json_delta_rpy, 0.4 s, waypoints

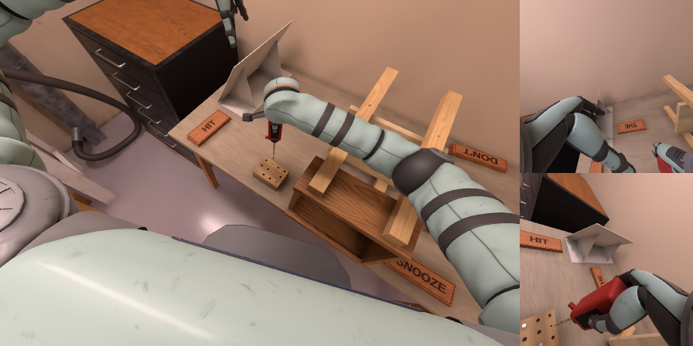R 480 85 1013, 0 -2 -100, 99 16 0, 37, tips 13 16 104, 18 65 105, 3 66 105. L 499 181 1255, 3 -39 -92, -100 -5 -1, 60, tips 13 10 103, 13 -88 104, 5 -36 62. Base. Head 15 61. Camera 67 19 1489, 44 12 -89, 26 -97 0

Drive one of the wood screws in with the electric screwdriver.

{"right": {"position": {"x": 0.1, "y": -0.4, "z": 0.6}, "grip": 0.27, "thumb": {"thumb_x": 1.7, "thumb_y": 19.7, "thumb_z": -5.0}, "index": {"index_x": 0.0, "index_y": -12.2, "index_z": -2.0}, "middle": {"middle_x": 0.0, "middle_y": -7.0, "middle_z": -1.5}}, "left": {"position": {"x": -0.3, "y": -0.1, "z": 0.2}, "rotation": {"roll": 0.0, "pitch": -0.1, "yaw": 0.0}, "thumb": {"thumb_x": 0.0, "thumb_y": 0.0, "thumb_z": 0.1}, "index": {"index_x": 0.0, "index_y": -1.0, "index_z": 0.0}, "middle": {"middle_x": 0.6, "middle_y": -0.5, "middle_z": -0.4}}, "base": {"forward": -0.1, "left": 0.2, "turn_left": 0.0}, "head": {"pan": -0.1, "tilt": 0.0}}
